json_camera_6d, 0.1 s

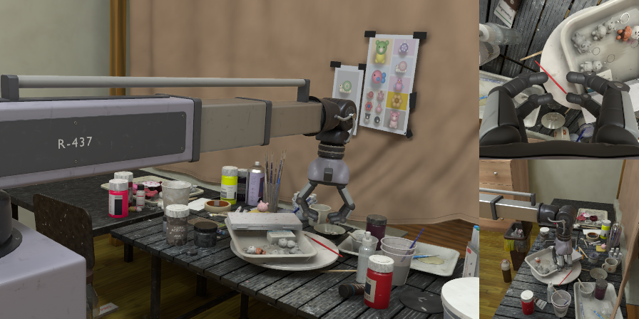R 189 141 1144, -10 98 15, -98 -12 15, 24, tips 19 -22 131, 18 18 131, -18 18 131, -18 -18 131. Camera 455, 5 -98 -20
{"arm": {"position": [0.189, 0.141, 1.144], "rotation": [-0.170, 0.135, -0.976, -0.981, -0.119, 0.154], "gripper": 0.024, "thumb": [0.019, -0.022, 0.131], "index": [0.018, 0.018, 0.131], "middle": [-0.018, 0.018, 0.131], "ring": [-0.018, -0.018, 0.131]}}

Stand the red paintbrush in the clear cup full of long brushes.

{"arm": {"position": [0.201, 0.143, 1.134], "rotation": [-0.012, 0.130, -0.991, -0.996, -0.094, 0.000], "gripper": 0.020, "thumb": [0.019, -0.020, 0.131], "index": [0.018, 0.017, 0.130], "middle": [-0.018, 0.016, 0.130], "ring": [-0.018, -0.017, 0.131]}}
